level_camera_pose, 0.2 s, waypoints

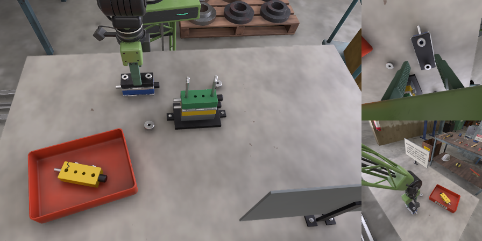R -108 553 503, 1 100 0, -9 0 100, 59. Base. Camera 638, 3 85 53, 100 -3 0
R473638376501600500491500600059 B500500500

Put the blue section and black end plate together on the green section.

R472639378501600500491500600059
